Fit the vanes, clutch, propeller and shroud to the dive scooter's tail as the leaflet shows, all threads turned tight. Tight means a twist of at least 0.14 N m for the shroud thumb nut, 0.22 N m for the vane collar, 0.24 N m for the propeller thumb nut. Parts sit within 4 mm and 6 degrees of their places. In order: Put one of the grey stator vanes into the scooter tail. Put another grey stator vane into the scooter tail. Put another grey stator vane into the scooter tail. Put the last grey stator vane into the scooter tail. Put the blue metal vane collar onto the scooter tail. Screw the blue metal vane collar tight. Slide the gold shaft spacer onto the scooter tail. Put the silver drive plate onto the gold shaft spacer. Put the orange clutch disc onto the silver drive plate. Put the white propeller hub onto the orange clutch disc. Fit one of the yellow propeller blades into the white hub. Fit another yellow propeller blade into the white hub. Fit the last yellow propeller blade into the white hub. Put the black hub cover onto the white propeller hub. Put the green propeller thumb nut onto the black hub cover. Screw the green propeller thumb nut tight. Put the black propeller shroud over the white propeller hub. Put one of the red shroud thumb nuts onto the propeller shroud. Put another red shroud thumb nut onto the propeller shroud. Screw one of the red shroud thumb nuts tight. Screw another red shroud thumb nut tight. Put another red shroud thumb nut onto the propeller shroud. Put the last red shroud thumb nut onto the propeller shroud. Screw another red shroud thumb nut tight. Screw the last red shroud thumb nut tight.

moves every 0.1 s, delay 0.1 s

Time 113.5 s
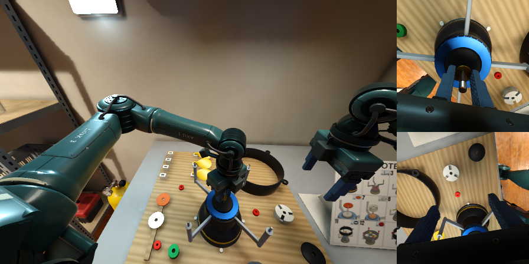C533 R578574305500600500489500401082e623537248 L520605312500600500583500555025e448537331

L500511500
L500505500
L500502500500500500510
hold
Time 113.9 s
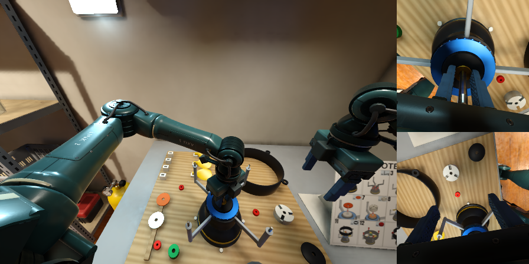C533 R578574305500600500489500401082e624537248 L520609312500600500583500555025e449540331

L500500500
hold
hold
hold
L496486506
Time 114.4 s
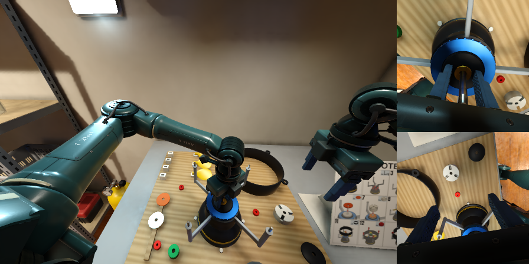C533 R578574305500600500489500401082e623537248 L520609312500600500583500555035e449540331

L491472513500500500505
L478467518500501500500
L464472518500502500510e460484494
L453488509500503500500e450493491
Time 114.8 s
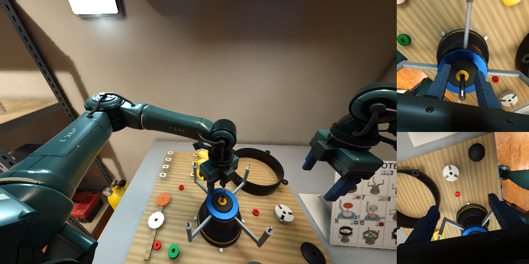C533 R578575305500600500489500401082e623537248 L513598318500600500584500554045e442536330

L448506499500503500509e447502487
L446517493500503500500
L446520490500504501508
L447521489500504501500
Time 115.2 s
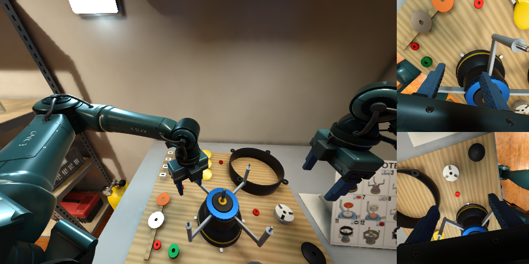C533 R578574305500600500489500401082e623537248 L490600317501600500587499550062e418535325

L448522489500503501507
L451528490500503501500
L457535491500503500503
L468544493500502500500
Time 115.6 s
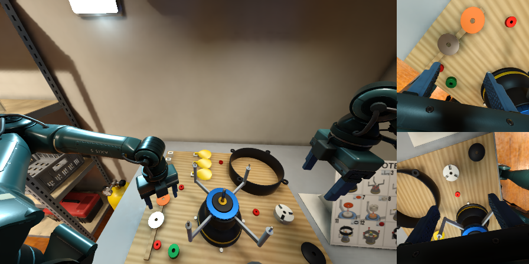C533 R578574305500600500489500401082e624537248 L468612313500600500589500545075e396542311

L479549496e492511490
L489545498500501501500
L496535499
L499520499
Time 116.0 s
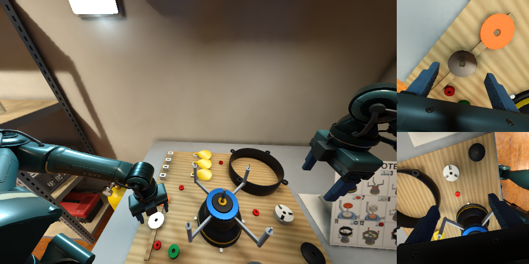C533 R578575305500600500489500401082e623537248 L460632311500600500590500543075e390548305

hold
L500500500
hold
L500501501500500500492
L500506500
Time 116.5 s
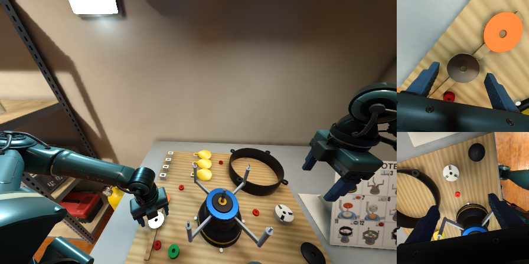C533 R578575305500600500489500401082e623537248 L460635311500600500590500544075e392549306

L501512500500500500496
L501514500
L500513500
L499508500
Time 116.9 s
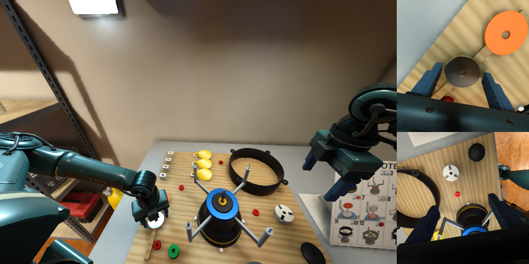C533 R578575305500600500489500401082e623537248 L460640311500600500590500543067e393551307

hold
hold
L500500500500500500480
hold
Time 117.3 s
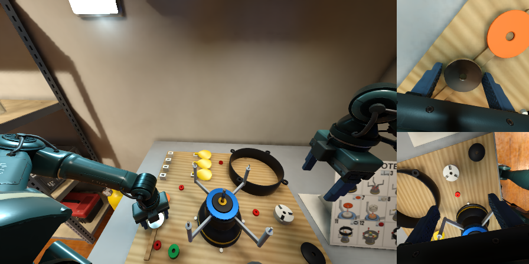C533 R578575305500600500489500401082e623537248 L460642311500600500590500544067e393552308

hold
hold
hold
hold
L502482500
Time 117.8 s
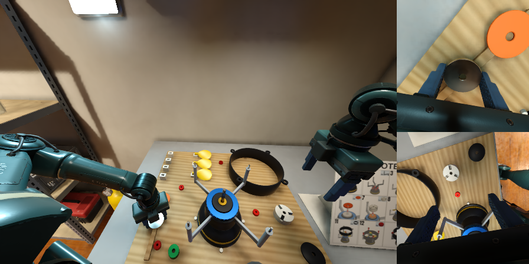C533 R578575305500600500489500401082e624537248 L460642311500600500590500544055e393552308

L504463500500500500490
L510452501
L518448501e505481508
L528450501
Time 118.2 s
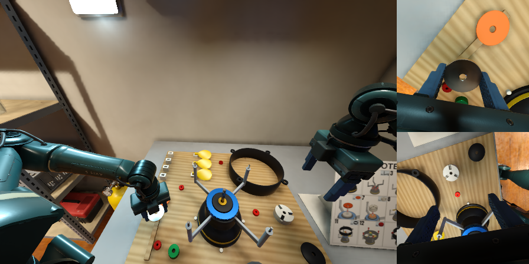C533 R578575305500600500489500401082e624537248 L463625311500600500590500544055e392548306

L537455501
L545462500
L549468501
L551471501
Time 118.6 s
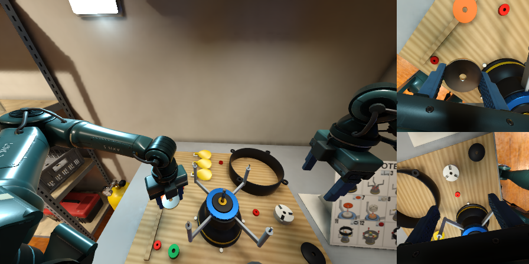C533 R578574305500600500489500401082e624537248 L480606311499600500590501544055e404540317

L552472501e552482523
L552472501e553480517
L552472501
L551475501500500499500
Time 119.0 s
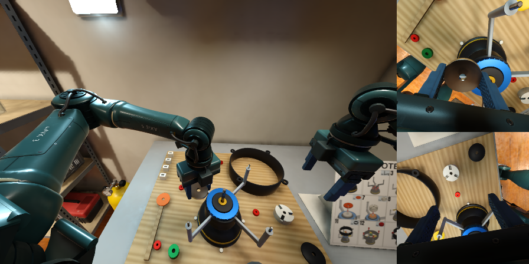C533 R578574305500600500489500401082e623537248 L503594312499600500590501544055e428532327

L548481501
L531498501
L513512501
L503512501
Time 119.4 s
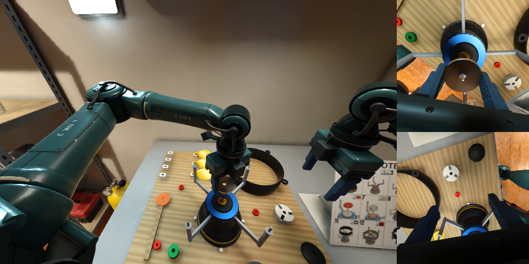C533 R578574305500600500489500401082e623537248 L520589312499600500590500544055e446529330

L500505500
hold
hold
L499503500
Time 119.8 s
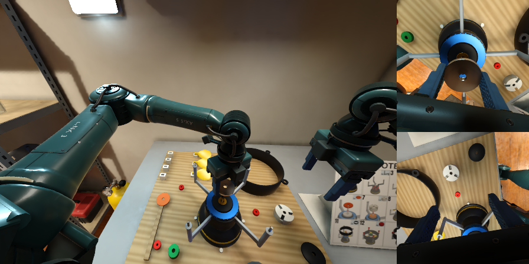C533 R578574305500600500489500401082e623537248 L520592312500600500590500544055e447531330

L500507500
L500510500
L500512500
L500518500
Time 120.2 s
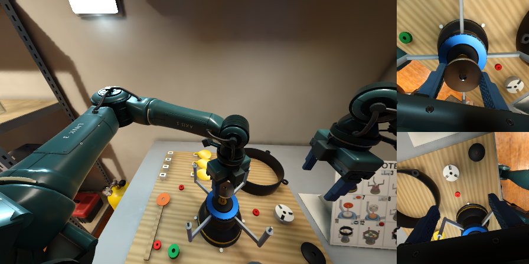C533 R578574305500600500489500401082e623537248 L520595312500600500590500544055e448532330

L500524500
L500526500
L500524500
L500518500
